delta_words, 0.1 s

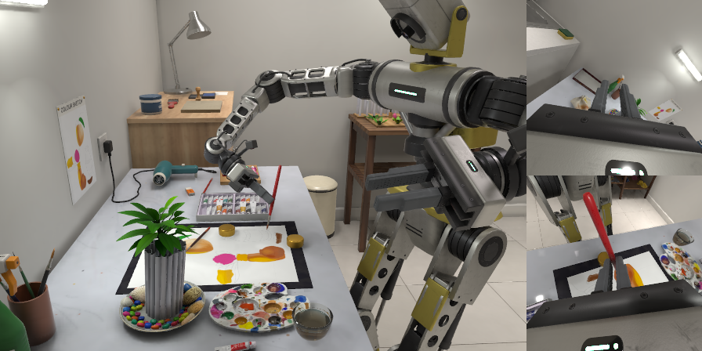R 16 443 1051, 73 55 -41, -21 -38 -90, 8. L 140 186 462, -99 10 -13, -16 -47 87, 22. Base. Camera 572, 0 34 94, 100 0 0

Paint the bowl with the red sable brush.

R left 8 up 3 near 64 tipaway 4 cw 9 tipleft 3 close 8 L right 0 B500500500
